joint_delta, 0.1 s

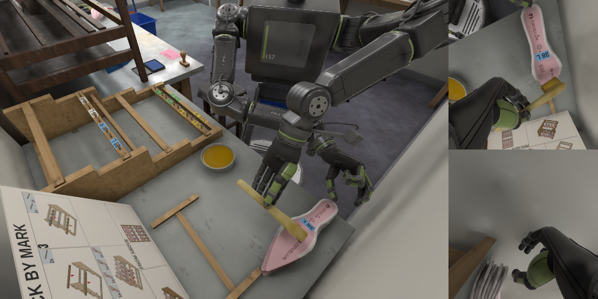R joints 64 -7 -92 79 -16 -47 11, 531 250 869, 96 6 -28, -3 99 10, 40, tips 15 20 124, 23 74 125, 6 75 125, -10 40 66, -21 39 60. L joints 118 15 -127 80 -78 45 49, 649 55 955, 88 -25 -40, 40 -6 92, 3, tips 14 -39 124, 21 -58 127, 5 -57 124, -12 -56 120, -28 -65 110. Torso joints 335. Base. Camera 901 40 1387, -63 -21 -75, -31 95 -1

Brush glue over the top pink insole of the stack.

R500500500500500500500501t500500500i500500500m500500500r500500500l500500500 L500500500500500500500497t501489496i499508498m500503498r500501499l500500500 B500500500
